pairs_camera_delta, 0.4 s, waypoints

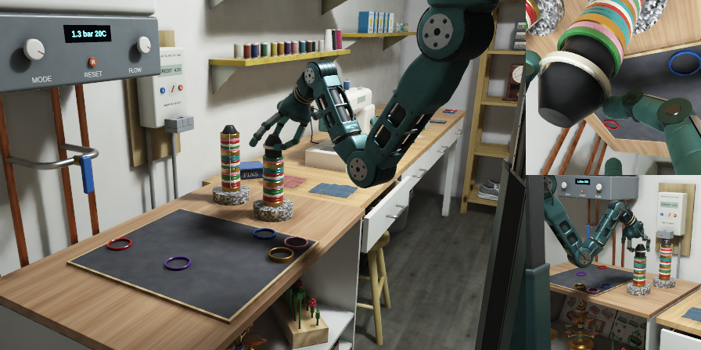R 37 -76 1295, -42 86 28, 11 36 -93, 87, tips 0 -71 152, 0 0 145, -73 42 153. Base. Camera 523, 0 -96 -30

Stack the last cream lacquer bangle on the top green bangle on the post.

position x=+0 y=+24 z=+7 rotation rx=+0.1 ry=+0.0 rz=+0.1 grip=-15 thumb thumb_x=+0 thumb_y=+16 thumb_z=+2 index index_x=-7 index_y=-5 index_z=-6 middle middle_x=+0 middle_y=+0 middle_z=+0 | base forward=+0 left=+0 turn_left=+0.0
